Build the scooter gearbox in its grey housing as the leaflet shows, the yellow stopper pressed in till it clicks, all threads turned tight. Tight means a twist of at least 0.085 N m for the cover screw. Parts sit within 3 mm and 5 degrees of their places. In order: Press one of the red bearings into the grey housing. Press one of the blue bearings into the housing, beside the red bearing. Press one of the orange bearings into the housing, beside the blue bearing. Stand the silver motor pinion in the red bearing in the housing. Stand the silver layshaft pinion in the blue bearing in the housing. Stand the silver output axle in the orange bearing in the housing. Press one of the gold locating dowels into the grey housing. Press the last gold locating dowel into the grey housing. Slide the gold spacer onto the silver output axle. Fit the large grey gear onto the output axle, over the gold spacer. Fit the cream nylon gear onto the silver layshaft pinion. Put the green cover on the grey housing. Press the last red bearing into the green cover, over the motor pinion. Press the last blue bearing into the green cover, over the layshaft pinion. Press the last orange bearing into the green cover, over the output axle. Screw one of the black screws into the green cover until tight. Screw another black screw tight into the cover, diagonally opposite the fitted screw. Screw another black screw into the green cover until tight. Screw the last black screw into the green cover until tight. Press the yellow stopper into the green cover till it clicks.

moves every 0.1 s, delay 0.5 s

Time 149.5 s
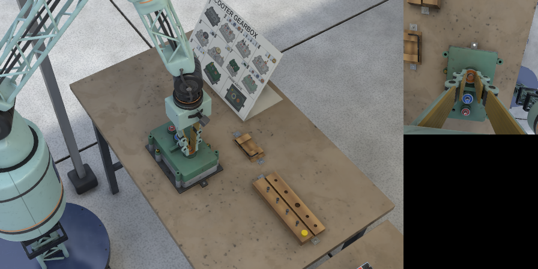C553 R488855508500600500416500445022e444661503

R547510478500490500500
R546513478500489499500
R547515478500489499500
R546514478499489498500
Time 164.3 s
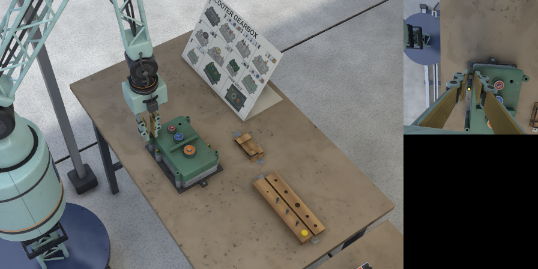C553 R454858525500600500584500555018e435657519

R500500500500459500500
R500500500500459500500
R500500500500459501500
R500500500500458501500
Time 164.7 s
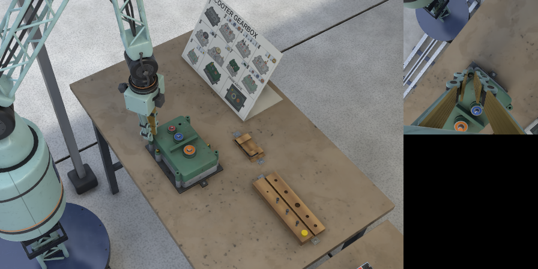C553 R454858525500600500533500594018e435657519

R500500500500458500500
R500500500500459500500
R500500500500459500500
R501500500500459500500
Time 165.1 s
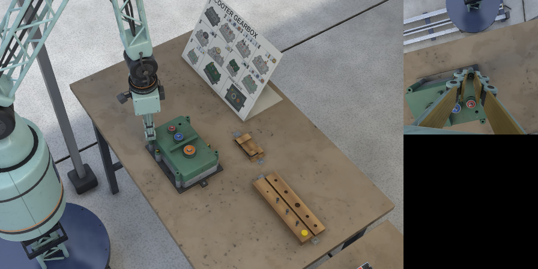C553 R454858525500600500472500596018e435657520

R500500500500459500500
R500500500500460500500
R500500500500461500500
R500500500501461500500
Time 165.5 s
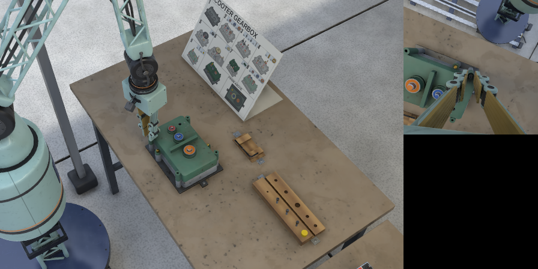C553 R454858525500600500422500562018e435657520

R500500500501460500500
R500500500500458500500
R500500500500457500500
R500500500500459500500
